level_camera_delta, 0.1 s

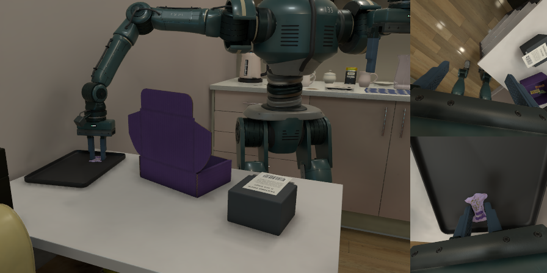R -349 360 1088, -2 100 -2, -100 -1 5, 25. L 426 46 790, 0 100 0, -99 0 -14, 110. Base. Camera 377, 0 26 97, 100 -1 0

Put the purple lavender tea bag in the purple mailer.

R500501500500500500496 L500500500
